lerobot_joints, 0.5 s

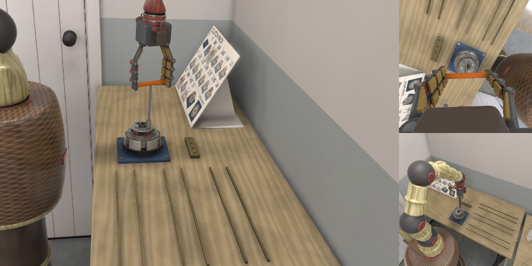R joints -7 -5 33 109 -1 45 66, 456 52 1056, -4 -2 -100, -85 -53 5, 93. Torso joints 276. Base. Camera 469 -1273 1544, 10 89 -44, 100 -8 6
{"j1.pos": -7.3, "j2.pos": -5.1, "j3.pos": 33.3, "j4.pos": 108.7, "j5.pos": -1.2, "j6.pos": 45.4, "j7.pos": 66.5, "grip.pos": 70, "t1.pos": 275.8, "forward.pos": 0.0, "left.pos": 0.0, "turn_left.pos": 0.0}

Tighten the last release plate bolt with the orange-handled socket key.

{"j1.pos": -6.5, "j2.pos": -6.5, "j3.pos": 33.9, "j4.pos": 110.1, "j5.pos": 0.1, "j6.pos": 43.1, "j7.pos": 65.1, "grip.pos": 64, "t1.pos": 275.8, "forward.pos": 0.1, "left.pos": -0.1, "turn_left.pos": 0.0}
